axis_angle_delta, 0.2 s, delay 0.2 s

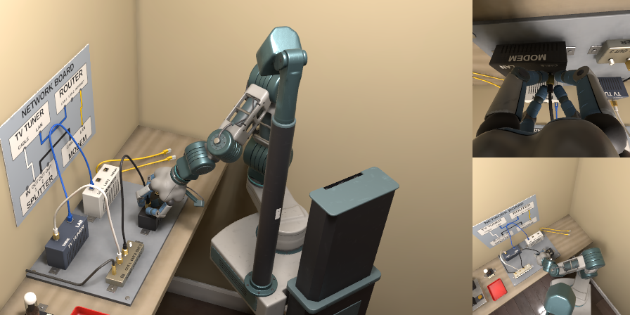R 315 302 92, 47 35 -81, 4 91 41, 21, tips 0 -21 158, 22 0 158, 0 20 157, -20 0 157. Base. Camera -909 912 1312, 64 -47 -61, -55 -83 7

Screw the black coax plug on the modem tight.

position: 0.3 -0.3 0.1; rotation: 0.00 0.00 1.00 47.6; gripper: 2.8; thumb: 0.0 -0.3 0.0; index: 0.1 0.0 0.0; middle: 0.0 0.3 0.0; ring: -0.3 0.0 -0.1
base: 0.0 0.0 0.0
